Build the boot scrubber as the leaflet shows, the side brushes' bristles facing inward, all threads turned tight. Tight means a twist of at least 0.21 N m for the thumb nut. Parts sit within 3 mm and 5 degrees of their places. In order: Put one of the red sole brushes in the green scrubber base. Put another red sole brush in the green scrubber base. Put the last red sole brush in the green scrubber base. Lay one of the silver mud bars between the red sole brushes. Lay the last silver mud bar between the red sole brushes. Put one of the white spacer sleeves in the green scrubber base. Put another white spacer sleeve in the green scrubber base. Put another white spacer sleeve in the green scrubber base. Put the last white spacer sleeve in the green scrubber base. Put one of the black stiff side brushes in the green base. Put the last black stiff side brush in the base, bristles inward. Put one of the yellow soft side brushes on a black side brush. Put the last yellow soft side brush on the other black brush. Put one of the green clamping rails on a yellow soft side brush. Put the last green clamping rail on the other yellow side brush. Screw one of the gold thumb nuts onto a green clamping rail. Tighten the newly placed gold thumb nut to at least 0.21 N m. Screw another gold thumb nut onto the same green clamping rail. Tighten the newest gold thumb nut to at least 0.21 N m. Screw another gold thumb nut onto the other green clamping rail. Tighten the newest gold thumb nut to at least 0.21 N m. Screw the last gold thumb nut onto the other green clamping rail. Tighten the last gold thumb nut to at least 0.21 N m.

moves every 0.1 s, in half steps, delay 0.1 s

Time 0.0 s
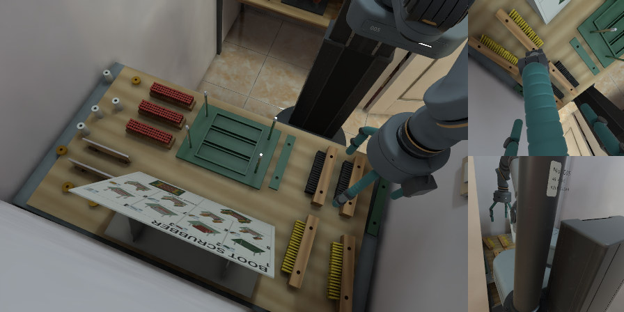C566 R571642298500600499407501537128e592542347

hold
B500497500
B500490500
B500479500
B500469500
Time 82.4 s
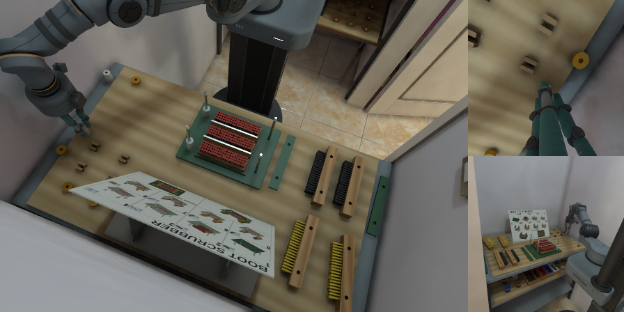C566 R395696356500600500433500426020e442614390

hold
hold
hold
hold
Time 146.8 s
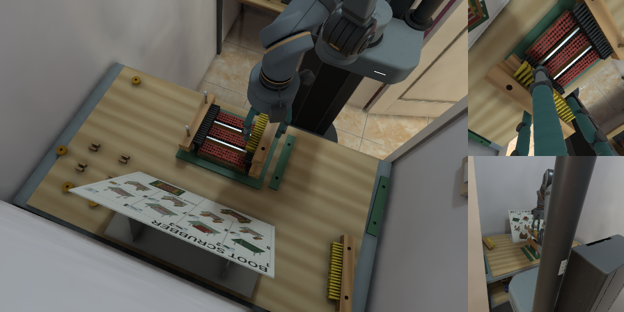C566 R524665342500600500407500537079e561566380

R503516499
R506516499
R503512499
R503508499
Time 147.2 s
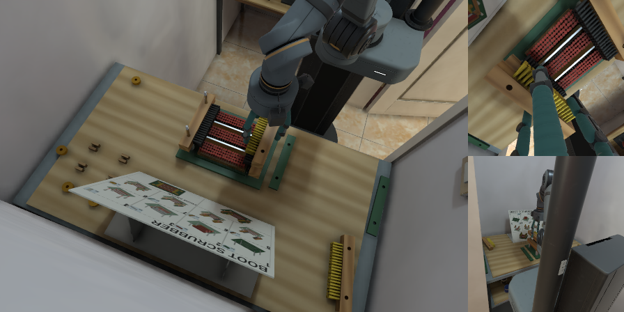C566 R524668342499600500407499537079e560567379

R500504500
R497502501
R496502502
R493502503
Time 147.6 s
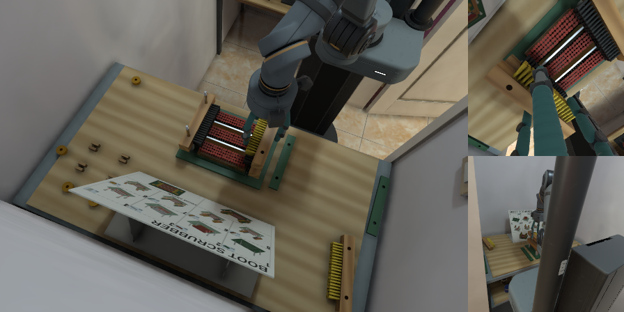C566 R524669342500600500407500537079e559567379

R496504502
R502506501
hold
R501500498
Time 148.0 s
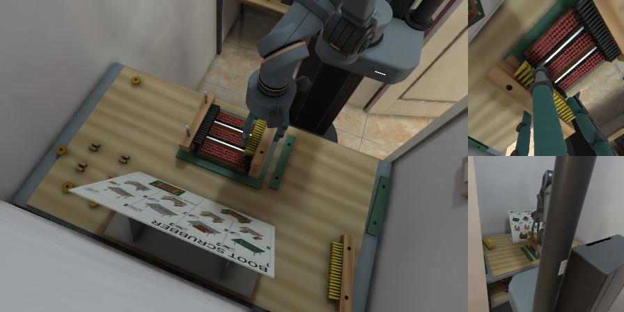C566 R524670342500600500407500537079e559567379

hold
hold
R500508500
R500518500
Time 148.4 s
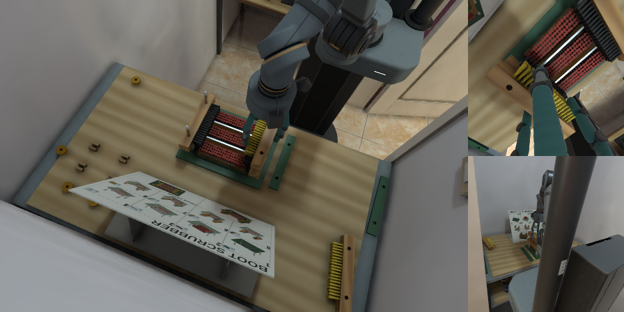C566 R524671342500600500407500537079e559567378

R500528500
R501532498
R501526498
R500516500
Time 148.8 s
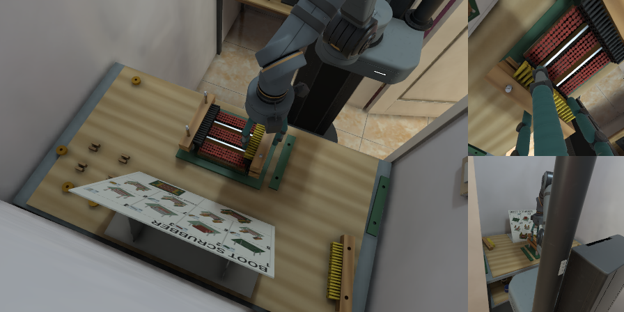C566 R524677342500600500407500537079e557569376

R500508500
R500502500501500498515
R500500500
hold
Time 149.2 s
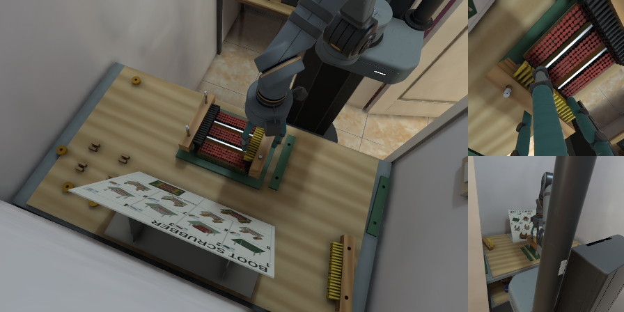C566 R524678342500600500407500537082e556569375

hold
hold
hold
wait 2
R500486500
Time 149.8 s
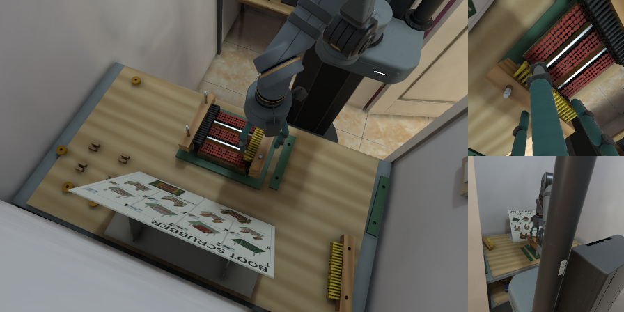C566 R524678342500600501407500537094e556569375

R500468500
R502446497
R509436487499498502509
R526454455
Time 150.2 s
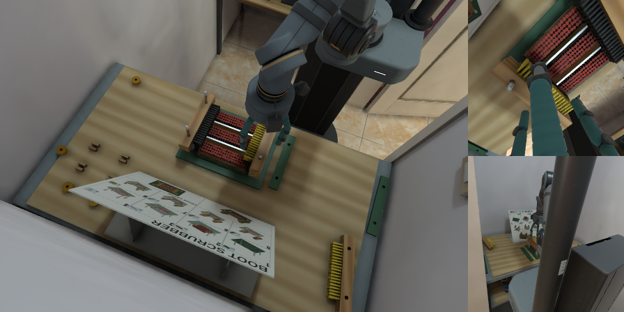C566 R525668341500600500407500537095e560567379

R544484424500496500500
R554512409498494499500
R555528407497494501500
R554532409496494502500
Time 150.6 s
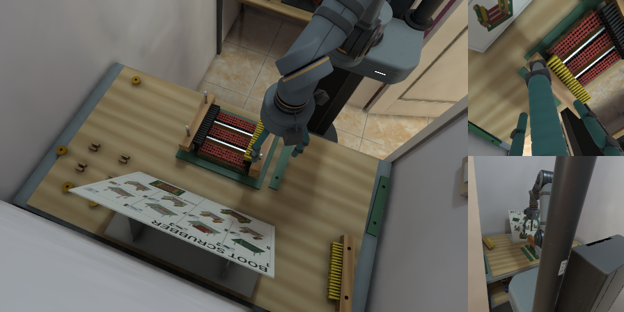C566 R534667325500600499406500534103e564570368

R557534408494496501500
R555536407494496501500
R554534409494494501500
R554534409494494501500
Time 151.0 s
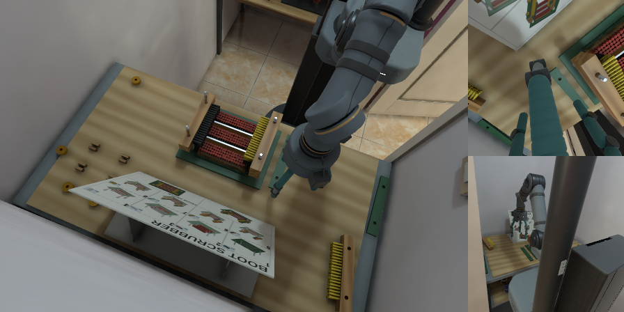C566 R546675305499600497405500531103e569576354

R555534407494494501500
R555534407494494501500
R555534407494496501500
R555534407494496501500
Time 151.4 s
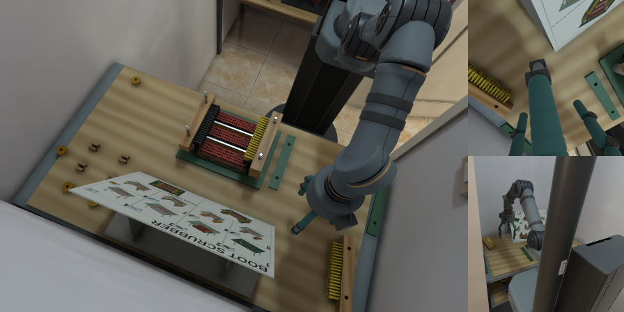C566 R559682285499600495404500527103e575587339

R552534408494494501500
R550534411494494501500
R547530419494496501500
R533522441
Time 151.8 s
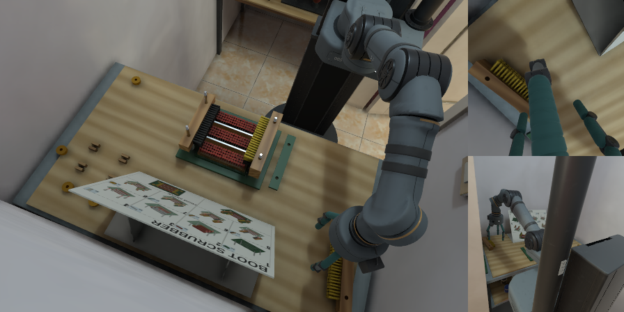C566 R570689266498600493403500523103e582604326

R519514462496498500500
R505506482
R500500493
hold
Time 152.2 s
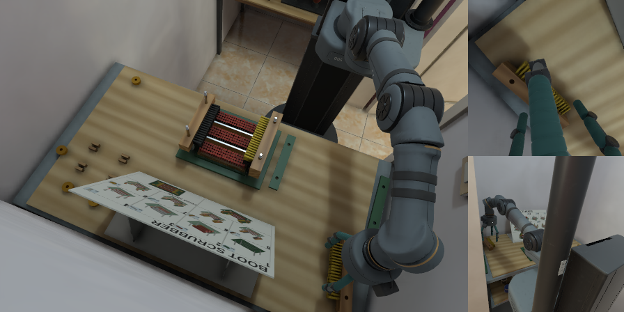C566 R574692259498600492403500522103e583611323

hold
R503508499500498500500
R504516500
R506528502
